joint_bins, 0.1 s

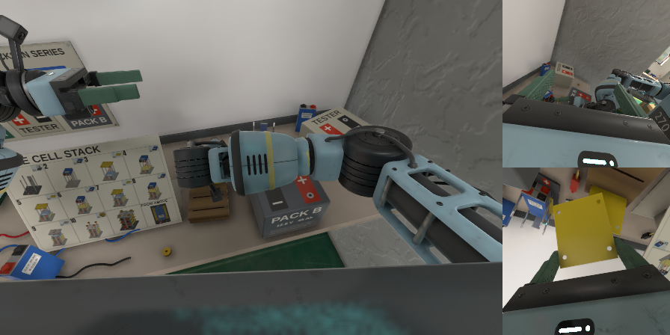R joints 85 -2 -94 88 27 -84 59, 513 105 207, 75 6 -66, -41 82 -40, 98. L joints 44 46 -10 113 -66 58 -23, 456 192 455, 32 -95 -7, -92 -33 23, 110. Torso joints 512. Base. Camera 97 -3 634, 66 -2 -75, -4 -100 0

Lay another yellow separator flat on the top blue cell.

133 130 126 128 133 130 114 216 128 128 128 128 128 128 128 255 128 128 128 128
